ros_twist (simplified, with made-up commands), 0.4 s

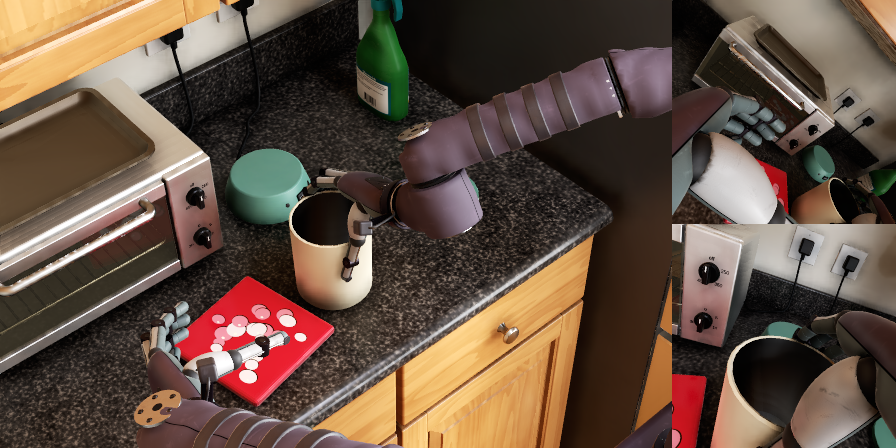R 623 14 102, 34 27 -90, 93 -22 28, 113, tips 16 -15 140, 21 114 137, 4 111 140, -13 107 136, -28 106 121. L 463 282 261, 38 -89 -24, -90 -42 14, 114, tips 15 24 137, 21 -109 141, 4 -109 141, -13 -110 136, -28 -111 118. Camera -281 673 1223, 58 -43 -70, -63 -78 -4

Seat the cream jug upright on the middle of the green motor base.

right_twist: {linear: {x: 0.040, y: -0.009, z: 0.133}, angular: {x: 0.00, y: 0.00, z: 0.00}}
right_gripper: {position: 0.097}
right_thumb: {thumb_x: -0.002, thumb_y: 0.004, thumb_z: 0.000}
right_index: {index_x: 0.000, index_y: 0.000, index_z: 0.000}
right_middle: {middle_x: 0.000, middle_y: 0.002, middle_z: 0.000}
right_ring: {ring_x: 0.000, ring_y: 0.000, ring_z: 0.000}
right_little: {little_x: 0.000, little_y: 0.003, little_z: 0.000}
left_twist: {linear: {x: 0.001, y: 0.000, z: 0.000}, angular: {x: 0.00, y: 0.00, z: 0.00}}
left_gripper: {position: 0.114}
left_thumb: {thumb_x: 0.000, thumb_y: 0.000, thumb_z: 0.000}
left_index: {index_x: 0.000, index_y: 0.000, index_z: 0.000}
left_middle: {middle_x: 0.000, middle_y: 0.000, middle_z: 0.000}
left_ring: {ring_x: 0.000, ring_y: 0.000, ring_z: 0.000}
left_little: {little_x: 0.000, little_y: 0.000, little_z: 0.000}
